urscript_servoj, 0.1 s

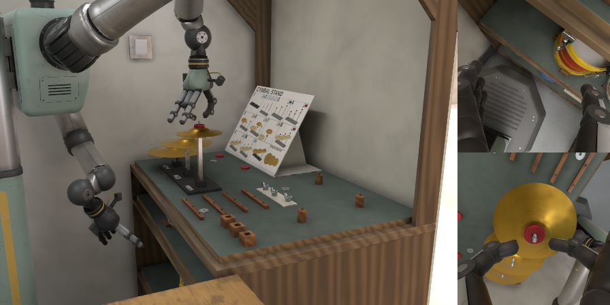R joints 134 44 -125 129 -69 22 -31, 418 -222 1038, 0 0 -100, -94 -35 0, 36, tips 0 -28 129, 23 101 131, 0 26 131, -23 101 131. L joints 16 -4 -95 82 -69 -107 -84, 208 -81 650, 53 15 -83, 37 -93 6, 126, tips 0 76 145, 23 -74 147, 0 -74 147, -23 -74 147. Torso joints 740. Base. Camera -213 -1358 1254, 53 82 -24, 84 -54 -1
servoj([2.3355, 0.7759, -2.1875, 2.2594, -1.2055, 0.3761, -0.5454]) # right
rq_move(182) # right
set_thumb([0.000, -0.028, 0.129]) # right
set_index([0.023, 0.101, 0.131]) # right
set_middle([0.000, 0.026, 0.131]) # right
set_ring([-0.023, 0.101, 0.131]) # right
servoj([0.2753, -0.0622, -1.6561, 1.4349, -1.1990, -1.8663, -1.4744]) # left
rq_move(0) # left
set_thumb([0.000, 0.076, 0.145]) # left
set_index([0.023, -0.074, 0.147]) # left
set_middle([0.000, -0.074, 0.147]) # left
set_ring([-0.023, -0.074, 0.147]) # left
set_torso([0.740])
set_base([0.000, 0.000, 0.0000])

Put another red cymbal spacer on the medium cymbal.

servoj([2.3364, 0.6974, -2.1567, 2.1281, -1.2237, 0.4534, -0.6367]) # right
rq_move(179) # right
set_thumb([0.000, -0.029, 0.129]) # right
set_index([0.023, 0.103, 0.129]) # right
set_middle([0.000, 0.027, 0.131]) # right
set_ring([-0.023, 0.103, 0.129]) # right
servoj([0.2766, -0.0610, -1.6552, 1.4358, -1.1999, -1.8639, -1.4743]) # left
set_base([0.000, 0.000, 0.0001])
